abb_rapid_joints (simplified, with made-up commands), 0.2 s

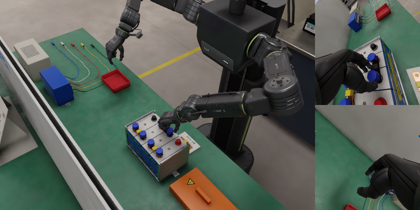R joints 119 77 -116 129 -114 65 -123, 465 -287 268, 0 0 -100, 100 1 0, 21, tips 13 16 105, 13 62 105, 5 36 62, -8 34 56, -18 33 50. L joints 110 45 -131 115 94 -25 -3, 462 102 161, 0 2 -100, -40 91 2, 32, tips 13 -17 105, 20 -61 105, 5 -61 105, -8 -34 55, -18 -33 50. Torso joints 710. Base. Camera 959 684 1055, -42 -57 -71, -80 60 0
T_ROB_R: MoveAbsJ [119.2,77.4,-116.5,129.1,-114.4,65.1,-123.0], v10, fine, tool0;
T_ROB_R: g_MoveTo 20.5;
T_ROB_R: Set_thumb [12.6,15.9,104.6];
T_ROB_R: Set_index [12.6,62.0,105.3];
T_ROB_R: Set_middle [4.9,36.2,62.4];
T_ROB_R: Set_ring [-8.5,33.9,56.0];
T_ROB_R: Set_little [-18.2,32.7,50.2];
T_ROB_L: MoveAbsJ [110.0,44.6,-130.7,114.9,94.2,-24.5,-3.1], v10, fine, tool0;
T_ROB_L: g_MoveTo 31.7;
T_ROB_L: Set_thumb [12.9,-16.9,104.6];
T_ROB_L: Set_index [20.2,-61.2,105.4];
T_ROB_L: Set_middle [5.1,-61.3,105.2];
T_ROB_L: Set_ring [-8.0,-34.0,55.1];
T_ROB_L: Set_little [-18.1,-33.0,49.7];
Set_torso [710.4];
Set_base [0.0,0.0,0.0];

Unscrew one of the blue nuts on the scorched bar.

T_ROB_R: MoveAbsJ [119.2,77.4,-116.5,129.0,-114.3,65.1,-123.0], v10, fine, tool0;
T_ROB_R: Set_thumb [12.5,16.1,104.6];
T_ROB_R: Set_index [13.1,62.1,105.6];
T_ROB_R: Set_middle [4.9,36.2,61.9];
T_ROB_R: Set_ring [-8.6,34.0,56.3];
T_ROB_R: Set_little [-18.0,32.7,50.3];
T_ROB_L: MoveAbsJ [97.2,46.9,-114.1,105.8,117.0,-41.4,-47.3], v400, fine, tool0;
T_ROB_L: g_MoveTo 32.0;
T_ROB_L: Set_thumb [13.1,-17.0,104.6];
T_ROB_L: Set_index [20.2,-61.2,105.3];
T_ROB_L: Set_middle [5.1,-60.9,105.2];
T_ROB_L: Set_ring [-8.0,-33.4,55.1];
T_ROB_L: Set_little [-17.8,-32.6,49.1];
Set_base [0.0,0.2,0.0];
